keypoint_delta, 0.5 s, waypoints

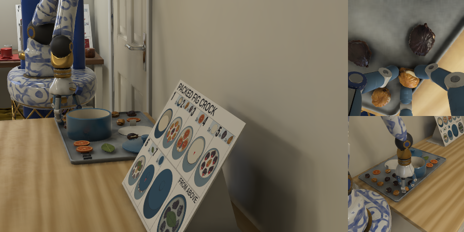R -370 519 1920, 0 100 1, -96 0 -28, 26, tips 0 -20 147, 19 11 147, -18 11 146. Base. Camera 1341, 0 25 97, 100 -1 0

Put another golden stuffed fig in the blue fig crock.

R500462500486500495515500503t500505498i494496498m506497498 B500500500
